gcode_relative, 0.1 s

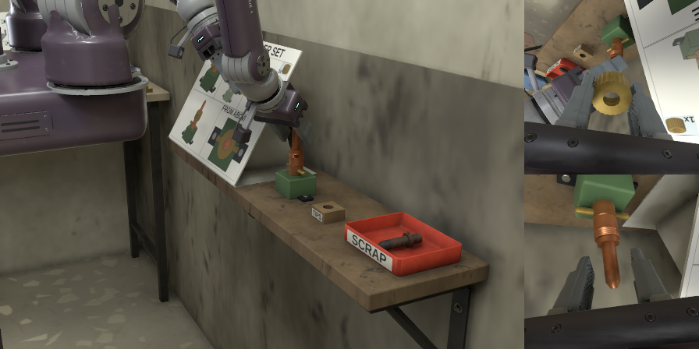R 470 -3 119, 63 33 -70, -47 88 0, 45. L 399 76 211, 35 -50 -80, 82 57 0, 41. Base. Camera -130 -1035 438, 43 84 -32, 89 -45 0

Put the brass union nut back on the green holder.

T1 G91 G1 X-2.0 Y-1.0 Z0.3
T2 G91 G1 X0.0 Y0.0 Z0.0 A0.0 B0.0 C0.0 S0.9
